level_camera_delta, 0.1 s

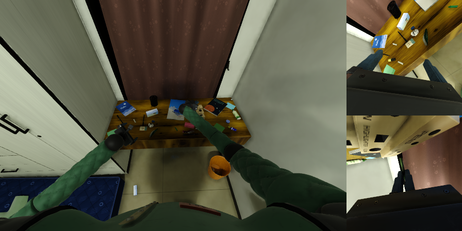R 220 793 846, 63 31 71, -75 0 66, 7. L -283 700 463, 5 65 76, 57 60 -56, 110. Base. Camera 912, 0 76 65, 100 0 0

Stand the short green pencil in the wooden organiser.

R500506500500500500494 L500500500500500500500 B500500500
